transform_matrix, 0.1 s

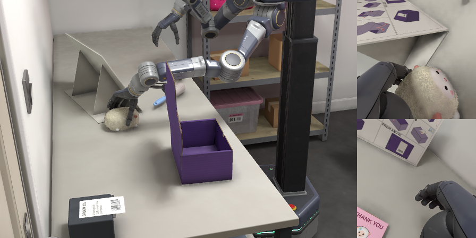R 464 -180 166, 0 0 -100, 99 14 0, 85, tips 15 -3 125, 21 97 126, 4 97 125, -13 98 121, -28 98 106. L 674 365 35, 38 15 -91, -37 93 0, 96, tips 15 12 123, 21 -106 124, 4 -106 125, -12 -107 122, -28 -105 102. Base. Camera 587 2074 792, -7 -91 -41, -100 9 -3
right matrix: -0.140 0.990 0.001 0.464 0.990 0.140 0.001 -0.180 0.001 0.001 -1.000 0.166; gripper: 0.085; thumb: 0.015 -0.003 0.125; index: 0.021 0.097 0.126; middle: 0.004 0.097 0.125; ring: -0.013 0.098 0.121; little: -0.028 0.098 0.106
left matrix: -0.850 -0.369 0.375 0.674 -0.337 0.929 0.151 0.365 -0.405 0.002 -0.915 0.035; gripper: 0.096; thumb: 0.015 0.012 0.123; index: 0.021 -0.106 0.124; middle: 0.004 -0.106 0.125; ring: -0.012 -0.107 0.122; little: -0.028 -0.105 0.102
base: 0.000 0.000 0.000

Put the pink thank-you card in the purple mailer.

right matrix: -0.140 0.990 0.002 0.464 0.990 0.140 0.001 -0.180 0.001 0.002 -1.000 0.166; thumb: 0.015 -0.002 0.125; index: 0.021 0.097 0.125
left matrix: -0.850 -0.369 0.375 0.674 -0.337 0.929 0.151 0.366 -0.405 0.002 -0.914 0.036; thumb: 0.015 0.009 0.123; index: 0.021 -0.104 0.125; middle: 0.004 -0.105 0.125; ring: -0.012 -0.106 0.122; little: -0.028 -0.104 0.103
